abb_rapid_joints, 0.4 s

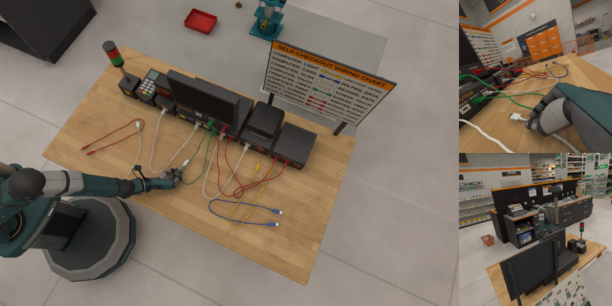R joints -43 47 107 -41 72, 536 487 863, 10 87 -48, 99 -12 0, 0, tips 15 38 124, 16 56 126, 7 43 74. Torso joints 570. Base. Camera 901 252 2088, -15 31 -94, 91 42 0
MoveAbsJ [-42.6,47.5,106.8,-41.4,71.7], vmax, fine, tool0;
g_MoveTo 0.0;
Set_thumb [15.1,37.8,124.4];
Set_index [16.0,56.1,125.6];
Set_middle [6.6,43.2,74.1];
Set_torso [569.6];
Set_base [0.0,0.0,0.0];

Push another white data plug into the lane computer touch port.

MoveAbsJ [-42.6,48.0,106.5,-41.6,71.7], vmax, fine, tool0;
g_MoveTo 7.6;
Set_thumb [14.2,24.3,124.4];
Set_index [15.0,67.1,125.6];
Set_middle [6.6,43.2,74.2];
